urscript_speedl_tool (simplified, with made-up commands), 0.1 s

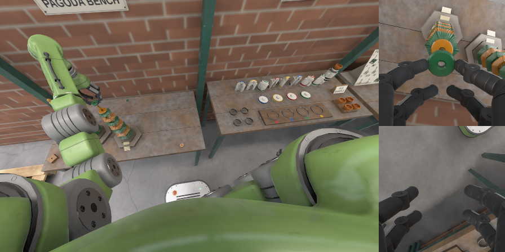R 477 627 143, 0 100 0, -89 0 46, 57, tips 18 -37 146, 18 36 147, -18 36 146, -18 -36 147. L -499 508 444, 0 100 0, -95 0 -31, 30, tips 19 22 146, 18 -24 146, -18 -12 144, -18 14 144. Base. Camera 945, 0 87 49, 100 0 0

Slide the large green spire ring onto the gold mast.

right: speedl(in_tool([0.000, 0.000, 0.000, 0.00, 0.00, 0.00]), a=5)
right: rq_move(139)
right: set_thumb([0.000, 0.000, 0.000])
right: set_index([0.000, 0.000, 0.000])
right: set_middle([0.000, 0.000, 0.000])
right: set_ring([0.000, 0.000, 0.000])
left: speedl(in_tool([0.004, 0.004, 0.033, 0.00, 0.00, 0.00]), a=5)
left: rq_move(225)
left: set_thumb([0.000, 0.009, 0.005])
left: set_index([0.000, -0.015, 0.000])
left: set_middle([0.000, -0.020, 0.000])
left: set_ring([0.000, 0.016, 0.000])
set_base([0.000, 0.000, 0.00])
